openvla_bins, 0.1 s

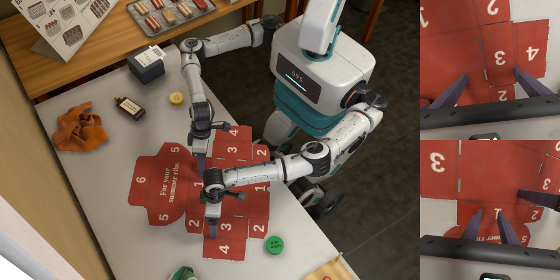R -29 107 1542, 0 76 64, -11 64 -76, 40. L 18 259 1472, 3 55 84, -10 83 -54, 120. Base. Camera 1388, -3 -55 -84

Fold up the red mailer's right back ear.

128 130 130 127 128 128 79 128 128 128 128 128 128 239 128 128 128
